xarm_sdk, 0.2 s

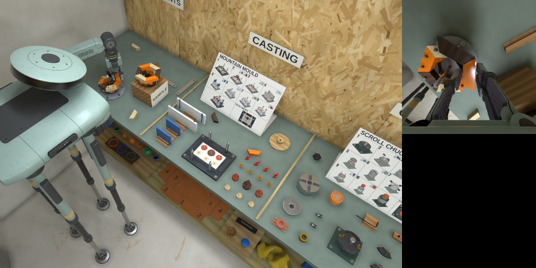R 543 225 98, 0 0 -100, 87 -50 0, 30. Base. Camera -206 -911 1318, 49 34 -81, 62 -78 5
arm.set_servo_cartesian([543.3, 224.6, 97.7, 179.8, -0.2, 59.9])
arm.set_gripper_position(216)
base.move(0.0, 0.0, 0.0)

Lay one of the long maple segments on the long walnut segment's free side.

arm.set_servo_cartesian([543.3, 224.6, 104.7, 179.8, -0.2, 59.9])
